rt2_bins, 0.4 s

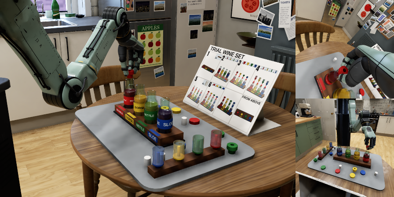R 662 -153 207, 0 0 -100, 96 -26 0, 25, tips 20 33 148, 30 78 149, 7 78 149, -13 52 68. Base. Camera -602 -532 576, 91 22 -35, 23 -97 0

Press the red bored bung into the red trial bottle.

0 128 128 115 128 128 128 232 128 128 128 128 128 128 128 128 128 128 128 128 128 128 128
